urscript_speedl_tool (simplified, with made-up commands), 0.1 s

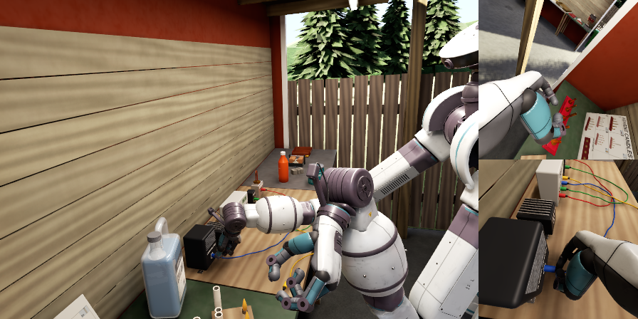R -130 759 1167, -51 86 -10, 46 36 81, 0, tips 22 47 134, 28 67 136, 9 56 79. L 37 401 505, -84 54 -3, -26 -35 90, 10, tips 24 -37 133, 26 -80 135, 9 -54 92. Base. Camera 1599, -2 28 96, 100 7 0

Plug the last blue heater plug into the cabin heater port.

right: speedl(in_tool([-0.005, 0.001, -0.002, 0.00, 0.00, 0.00]), a=5)
right: rq_move(255)
right: set_thumb([0.000, 0.000, 0.000])
right: set_index([0.000, 0.000, 0.000])
right: set_middle([0.000, 0.000, 0.000])
left: speedl(in_tool([0.000, 0.000, 0.000, 0.00, 0.00, 0.00]), a=5)
left: rq_move(233)
left: set_thumb([0.000, 0.000, 0.000])
left: set_index([0.000, 0.000, 0.000])
left: set_middle([0.000, 0.000, 0.000])
set_base([0.000, 0.000, 0.00])
